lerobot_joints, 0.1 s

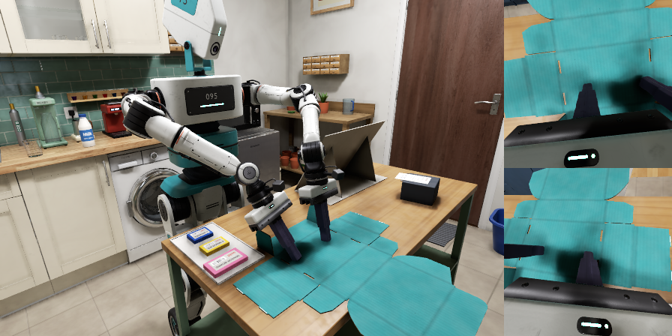R joints 91 16 -124 74 -107 32 72, 638 -50 21, 48 24 -85, 11 -97 -22, 0. L joints 91 8 -123 57 -81 53 56, 629 87 18, 25 -1 -97, 10 -99 4, 0. Torso joints 397. Base. Camera 1118 -525 504, -77 55 -32, 59 80 -4
{"right_j1.pos": 90.6, "right_j2.pos": 16.0, "right_j3.pos": -123.9, "right_j4.pos": 74.0, "right_j5.pos": -106.6, "right_j6.pos": 31.8, "right_j7.pos": 72.1, "right_grip.pos": 0, "left_j1.pos": 90.9, "left_j2.pos": 7.7, "left_j3.pos": -123.3, "left_j4.pos": 57.1, "left_j5.pos": -81.4, "left_j6.pos": 52.9, "left_j7.pos": 56.4, "left_grip.pos": 0, "t1.pos": 397.4, "forward.pos": 0.0, "left.pos": 0.0, "turn_left.pos": 0.0}

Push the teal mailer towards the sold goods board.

{"right_j1.pos": 90.3, "right_j2.pos": 16.5, "right_j3.pos": -124.2, "right_j4.pos": 73.9, "right_j5.pos": -105.4, "right_j6.pos": 32.2, "right_j7.pos": 70.6, "right_grip.pos": 0, "left_j1.pos": 89.7, "left_j2.pos": 6.8, "left_j3.pos": -122.6, "left_j4.pos": 55.8, "left_j5.pos": -80.2, "left_j6.pos": 53.2, "left_j7.pos": 55.6, "left_grip.pos": 0, "t1.pos": 396.6, "forward.pos": -0.1, "left.pos": 0.1, "turn_left.pos": 0.0}
